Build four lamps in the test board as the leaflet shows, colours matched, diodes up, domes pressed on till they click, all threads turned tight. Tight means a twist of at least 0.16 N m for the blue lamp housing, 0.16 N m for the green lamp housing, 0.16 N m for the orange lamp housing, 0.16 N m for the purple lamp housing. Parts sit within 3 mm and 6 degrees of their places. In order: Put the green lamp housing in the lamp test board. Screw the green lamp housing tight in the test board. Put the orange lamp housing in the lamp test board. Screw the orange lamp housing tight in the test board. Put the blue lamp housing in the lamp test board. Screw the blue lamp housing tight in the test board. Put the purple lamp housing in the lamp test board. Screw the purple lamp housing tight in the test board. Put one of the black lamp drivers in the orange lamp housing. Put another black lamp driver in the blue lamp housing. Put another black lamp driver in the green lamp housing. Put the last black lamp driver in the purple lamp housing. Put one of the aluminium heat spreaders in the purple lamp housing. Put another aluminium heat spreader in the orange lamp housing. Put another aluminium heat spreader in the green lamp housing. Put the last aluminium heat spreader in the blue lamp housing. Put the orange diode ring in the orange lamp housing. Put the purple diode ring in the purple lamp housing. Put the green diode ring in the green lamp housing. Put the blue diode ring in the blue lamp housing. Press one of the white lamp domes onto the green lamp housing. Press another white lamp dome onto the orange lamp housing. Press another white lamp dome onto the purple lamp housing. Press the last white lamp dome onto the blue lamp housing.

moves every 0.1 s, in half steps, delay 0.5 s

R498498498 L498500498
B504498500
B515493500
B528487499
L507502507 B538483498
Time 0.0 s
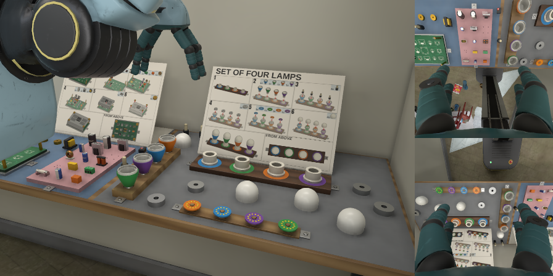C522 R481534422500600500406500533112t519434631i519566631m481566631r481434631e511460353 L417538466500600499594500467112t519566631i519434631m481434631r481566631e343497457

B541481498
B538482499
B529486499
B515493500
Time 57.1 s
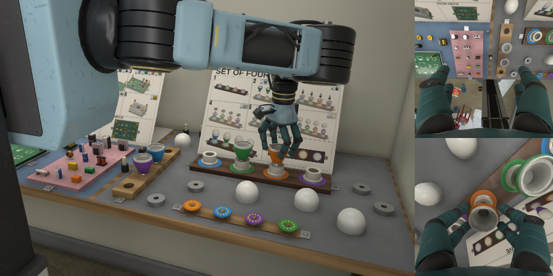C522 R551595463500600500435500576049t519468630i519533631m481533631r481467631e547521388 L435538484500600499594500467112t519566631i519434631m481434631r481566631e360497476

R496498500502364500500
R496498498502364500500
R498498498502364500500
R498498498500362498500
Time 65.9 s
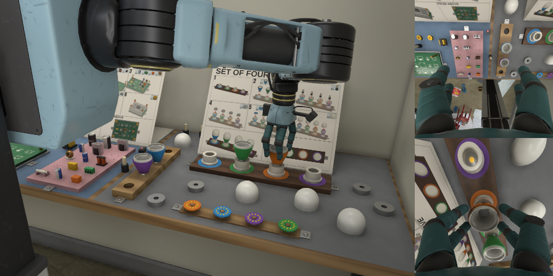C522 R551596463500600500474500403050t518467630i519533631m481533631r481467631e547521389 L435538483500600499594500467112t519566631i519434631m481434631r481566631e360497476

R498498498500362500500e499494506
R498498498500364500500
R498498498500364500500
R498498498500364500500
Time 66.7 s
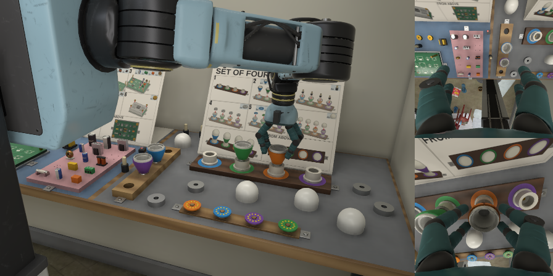C522 R551596463500600500596500472050t518467630i519533631m481533631r481467631e547520389 L435538483500600499594500467112t519566631i519434631m481434631r481566631e360497476

R498498498500410500500
R498498498500452500500
hold
Rt500504500i500495500m500495500r500505500
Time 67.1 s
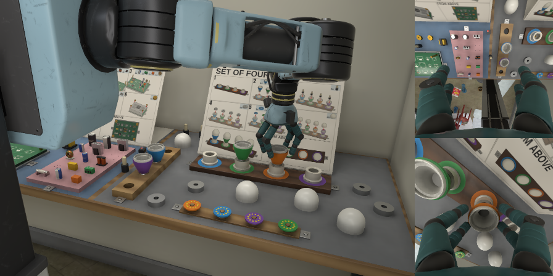C522 R551596463500600500586500552050t518467630i519533631m481533631r481467631e547520389 L435538483500600499594500467112t519566631i519434631m481434631r481566631e360497476

hold
Rt500504500
Rt500504500i500496500m500495500r500505500
Rt500504500i500501500m500499500r500499500
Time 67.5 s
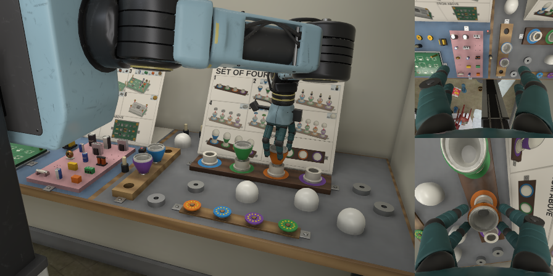C522 R551596463500600500550500586050t518467630i519533631m481533631r481467631e547520388 L435538483500600499594500467112t519566631i519434631m481434631r481566631e360497476

Rt500502500i500496499m500495499r500505499
Rt500507499i500487497m500487497r500513497
Rt500512497i500478494m500479494r500522494
R498498500500508500500t500513496i500478494m500478493r500522493
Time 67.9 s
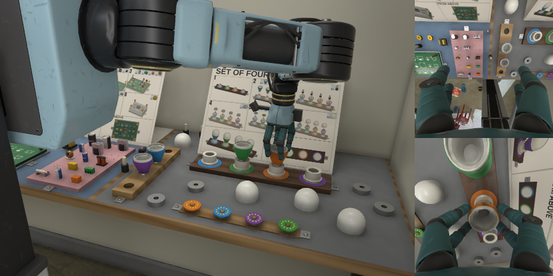C522 R551596463500600500550500587041t518472631i519529630m481528631r481472631e547520388 L435538483500600499594500467112t519566631i519434631m481434631r481566631e360497476

R496498500500542500500
R496498500500584500500t500512497m500480494e499494508
R496498500500614500500
R496498500500624500500r500521494
R496498500500628500500
R496498500500628500500
R496498500500628500500
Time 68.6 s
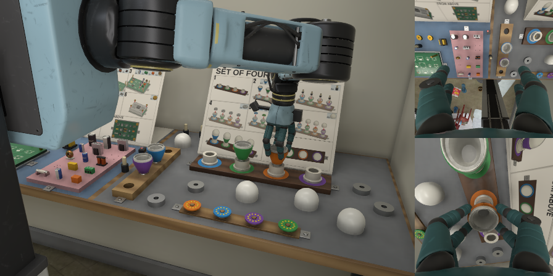C522 R551596463500600500561500579038t518473630i519527630m481526631r481473631e547520389 L435538483500600499594500467112t519566631i519434631m481434631r481566631e360497476

R496498500500628500500
R498498500500628500500
R498498500500628498500
R498498500500628498500
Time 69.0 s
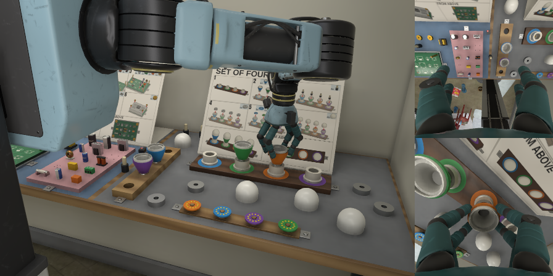C522 R551596463500600500599500517038t519473630i519527630m481526631r481473631e547520389 L435538483500600499594500467112t519566631i519434631m481434631r481566631e360497475

R496498500500628500500e498500504
R498498500500628500500
R498498500500628500500
R498498500500630498500
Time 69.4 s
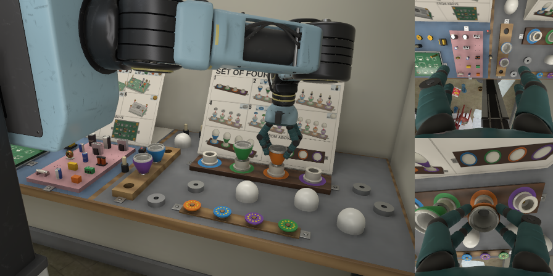C522 R551596463500600500577500436038t519473630i519527630m481526631r481473631e547521389 L435538483500600499594500467112t519566631i519434631m481434631r481566631e360497475

R498498500500630498500
R498498500500628500500e500498504
R498498500500628500500
R498498500500628500500
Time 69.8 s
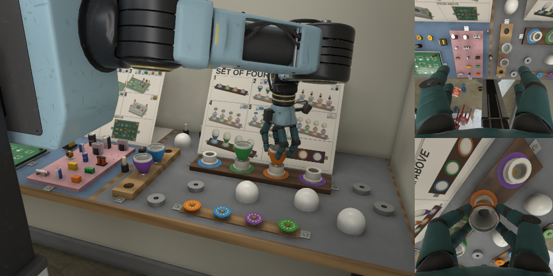C522 R551596463500600500519500402038t519473630i519527630m481526631r481473631e547521389 L435538483500600499594500467112t519566631i519434631m481434631r481566631e360497476

R498498500500628500500
R498498500500628500500
R498498500500628500500
R498498500498628500500
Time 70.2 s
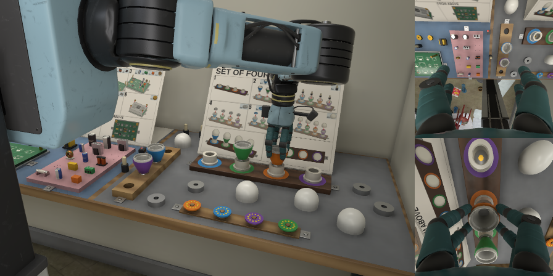C522 R551597463500600500437500422038t519473630i519527630m481526631r481473631e547521389 L435538483500600499594500467112t519566631i519434631m481434631r481566631e360497476

R498498500498628500500
R498498500500628500500e499498506
R498498498500622498500
R498498498500586500500
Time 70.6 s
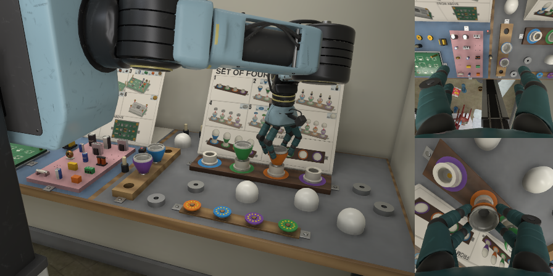C522 R551597463500600500402500478038t519473630i519527630m481526631r481473631e547521388 L435538483500600499594500467112t519566631i519434631m481434631r481566631e360497476

R498498500500546500500
hold
hold
hold
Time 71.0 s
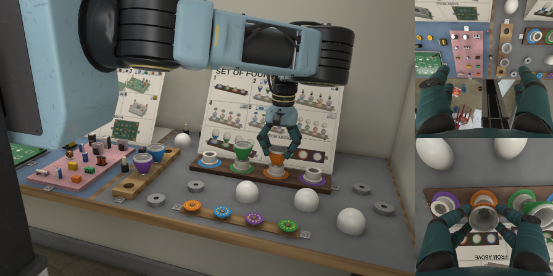C522 R551597463500600500415500553038t519473630i519527630m481526631r481473631e547521389 L435538483500600499594500467112t519566631i519434631m481434631r481566631e360497476

Rt500509498i500485496m500485496r500516496
Rt500503500i500495499m500495499r500505499
Rt500499500i500501500m500501500r500499500
Rt500497500i500503500m500503500r500497500
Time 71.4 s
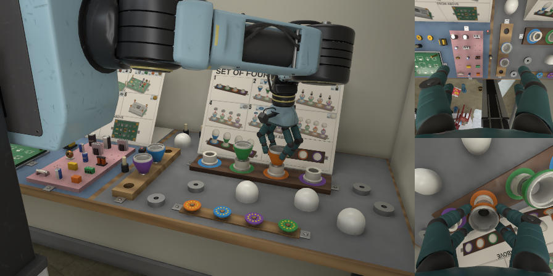C522 R551597463500600500433500574038t519473630i519527630m481526631r481473631e547521389 L435538483500600499594500467112t519566631i519434631m481434631r481566631e360497476

Rt500495500i500505500m500505500r500495500
R496498498t500492500i500508500m500509500r500492500
Rt500492500
Rt500496500m500505500r500496500
Ri500502500
Rt500501500
hold
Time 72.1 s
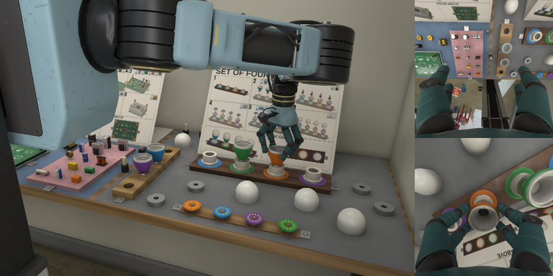C522 R551597463500600500433500575048t519467631i519532631m481531631r481468631e547521389 L435538484500600499594500467112t519566631i519434631m481434631r481566631e360497476

hold
R498472498 L477512509
R494448499500496500500 L455528523
R475432503500472500500 L427546538
R451434507500446500500t500498500i500502500m500502500r500498500 L408558548
R432452511500422500500 L397566555
R422476513498410500500m500502500 L399568557502500500500
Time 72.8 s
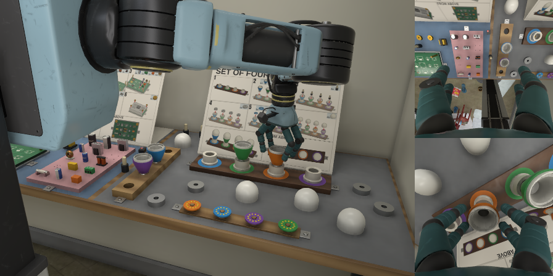C522 R551597463500600500433500575056t519463631i519536631m481536631r481464631e547521388 L435538484500600499594500467112t519566631i519434631m481434631r481566631e360497475

R418494515498404500500 L412560549
R418502513500402500500 L432546537
R418504511500402502500e488500535 L457526521
R418504511500402502500e488496533
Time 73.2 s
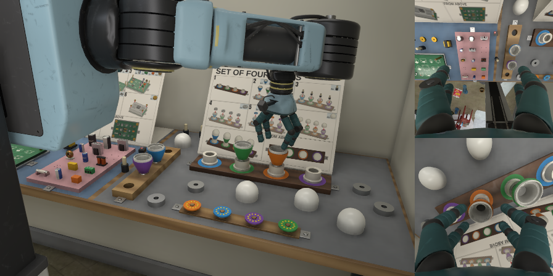C522 R546586464500600500420500560057t519463631i519536631m481536631r481464631e548518388 L423546491500600499594499467112t519566631i519434631m481434631r481566631e347503473

R418504513500402500500
R418504513500404500500
R416504513500404500500
R416504513500404502500
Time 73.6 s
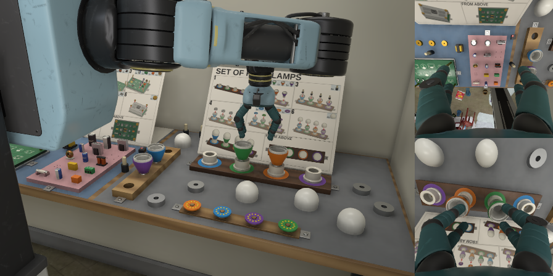C522 R531585467500600500400500499059t519462631i519538631m481538631r481462631e547519392 L408557499500600500594499467112t519566631i519434631m481434631r481566631e338507469

R416504513500402502500
R418504513500402502500
R418504511502402500500
R418504511502402500500
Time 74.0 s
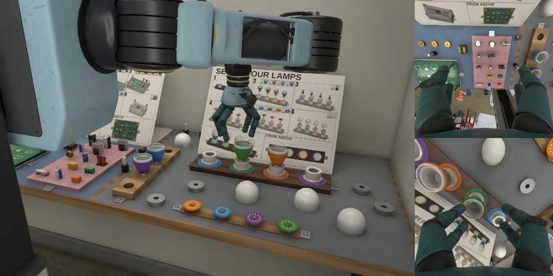C522 R518586469501600500413500450060t519462631i519538631m481538631r481462631e544518399 L407557500500600500594500467112t519566631i519434631m481434631r481566631e337508469

R418504511500402502500
R418504513500402502500
R418504513500402502500
R418504513502402500500e456498547
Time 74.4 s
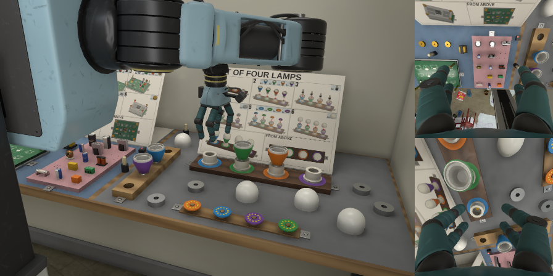C522 R504587472500600499456499410060t519462631i519538631m481538631r481462631e540520406 L407557500500600500594500467112t519566631i519434631m481434631r481566631e337508469

R418504513502404500500
R418504513502404500500
R418506511500404502500
R422510511500406502500
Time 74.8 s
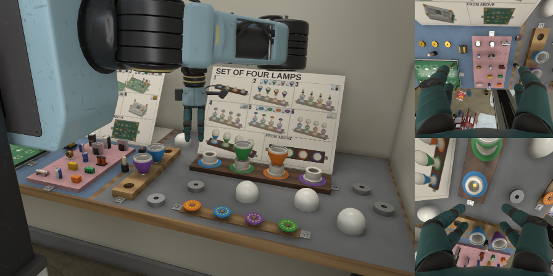C522 R488588474500600499522499402060t519462631i519538631m481538631r481462631e533521414 L407557500500600500594500467112t519566631i519434631m481434631r481566631e337508469

R435518509500422502500
R451524507502440500500
R474518501502466500500
R490510499
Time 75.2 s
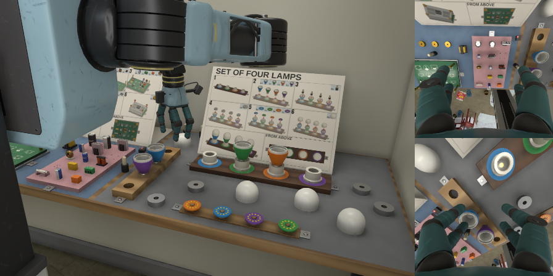C522 R475589477501600500567499426060t519462631i519538631m481538631r481462631e525521422 L407557500500600500594500467112t519566631i519434631m481434631r481566631e337507469

hold
hold
hold
hold
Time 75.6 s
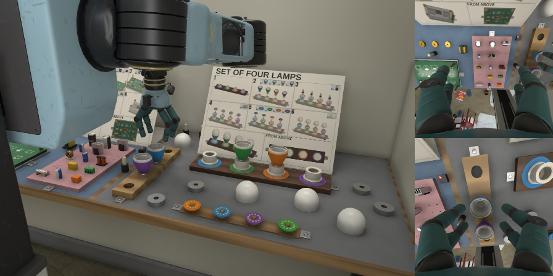C522 R464592479501600499593499462060t519462631i519538631m481538631r481462631e518522427 L407557500500600500594500467112t519566631i519434631m481434631r481566631e337507469

hold
L500498496
R502500496 L503498494
hold
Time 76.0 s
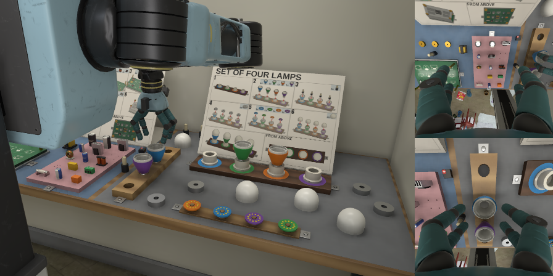C522 R464593479500600500594500466060t519462631i519538631m481538631r481462631e518522427 L407557500500600500594500467112t519566631i519434631m481434631r481566631e337507469

hold
R502498496
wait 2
R502518498
R504538500
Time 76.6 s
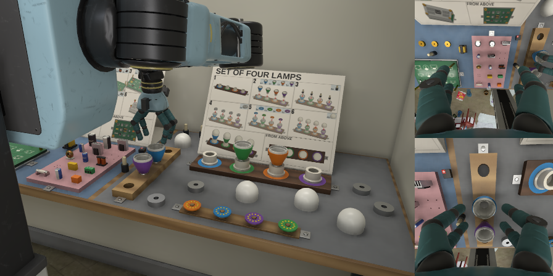C522 R464593479500600500594500465060t519462631i519538631m481538631r481462631e518523427 L407557499500600500594500467112t519566631i519434631m481434631r481566631e337507469

R504552500
R502550498
R500536498
R500518496
hold
Rt500506500i500494500m500494500r500506500
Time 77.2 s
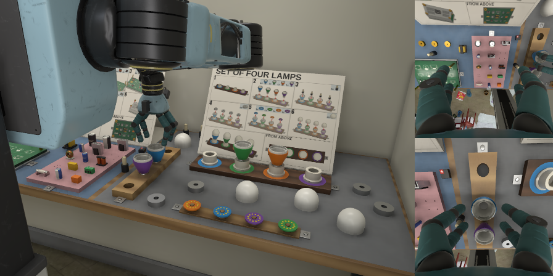C522 R464597479500600499594499465060t519462631i519538631m481538631r481462631e517525427 L407557499500600500594500467112t519566631i519434631m481434631r481566631e337507469

Rt500512500i500488500m500488500r500512500
Rt500512500m500488500r500512500
Rt500502500i500496500m500496500r500504500
Rt500506499i500489498m500489498r500510498
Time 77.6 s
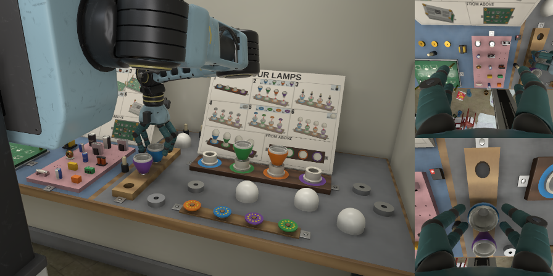C522 R464603479500600500594499465060t519462631i519538631m481538631r481462631e517527427 L407557500500600500594500467112t519566631i519434631m481434631r481566631e337507469

Rt500511497i500482495m500481495r500518495
Rt500514497i500479494m500479494r500522494
Rr500521494
hold
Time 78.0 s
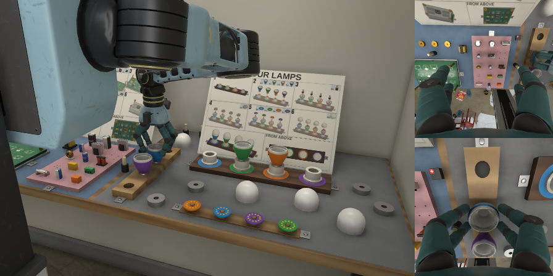C522 R464603479500600500594500465043t519470631i519530631m481530631r481470631e517527427 L407557500500600500594500467112t519566631i519434631m481434631r481566631e337507469

hold
R500472498
R500444498500498502500
R506408499500496502500
R516392498500488500500
R553408498500462500500
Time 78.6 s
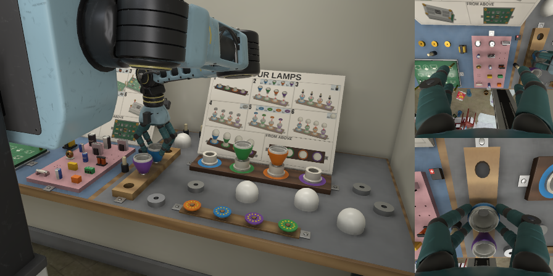C522 R464603479500600500594500465038t519473630i519527630m481527631r481472631e517527427 L407557499500600500594500467112t519566631i519434631m481434631r481566631e337507469

R589440498500432500500
R619474499498410500500
R633492501498402500500
R635502499500400500500
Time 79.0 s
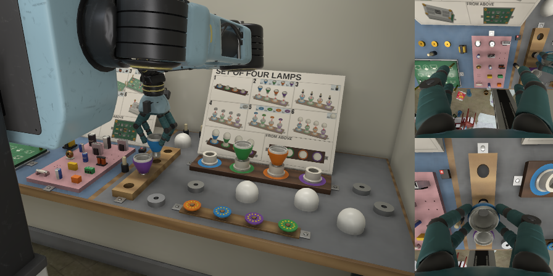C522 R465590479500600500595500468038t519473630i519527630m481527631r481472631e520521426 L407557500500600500594500467112t519566631i519434631m481434631r481566631e337507469

R629508498500404500500
R605518498500420498500
R575526498500440498500
R542522499500466498500
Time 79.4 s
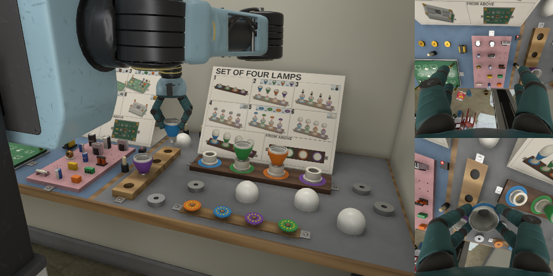C522 R486583479499600500598501521038t519473630i519527630m481527631r481472631e529517419 L408557499500600500594500467112t519566631i519434631m481434631r481566631e337507469

hold
hold
hold
hold
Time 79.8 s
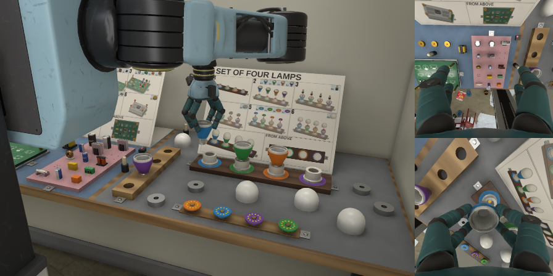C522 R502585479500600500580500559038t519473630i519527630m481527631r481472631e536517412 L408557499500600500594500467112t519566631i519434631m481434631r481566631e337507469

hold
hold
R498498500
hold
hold
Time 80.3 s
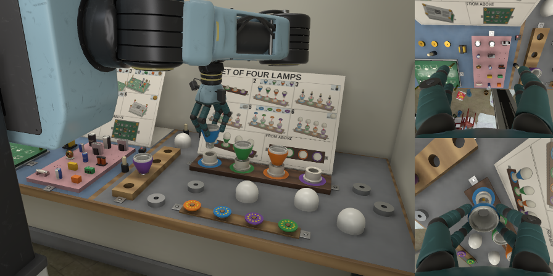C522 R504587479500600500576500565038t519473630i519527630m481527631r481472631e536518411 L408557499500600500594500467112t519566631i519434631m481434631r481566631e337507469

hold
R498514496
R498528496
R498540496
R500540498500506500500
R500528498500546500500
R500512498502590500500e498506502
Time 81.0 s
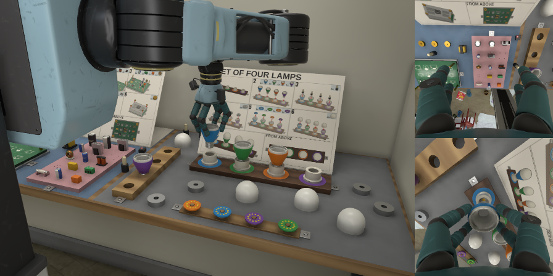C522 R504587480500600500576500565038t519473630i519527630m481527631r481472631e536518411 L408557499500600500594500467112t519566631i519434631m481434631r481566631e337507469

R498504496502622500500e500500500
R498502498500632500500
R498502498500636502500
R498502498500636502500
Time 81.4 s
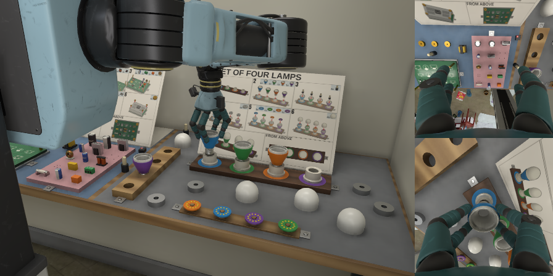C522 R504593480500600500578500563038t519473630i519527630m481527631r481473631e535521412 L408557499500600500594500467112t519566631i519434631m481434631r481566631e337507469

R498502498500638500500
R498502498500638500500
R498502498500638500500
R498502498502636500500
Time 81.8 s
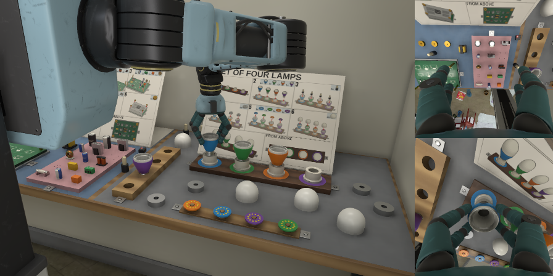C522 R504594480500600500600500498038t519473630i519527630m481527631r481472631e535521412 L408557499500600500594500467112t519566631i519434631m481434631r481566631e337507469

R498502498500636500500
R498500498500636500500e498502502
R498500498500636500500
R500502498500636500500
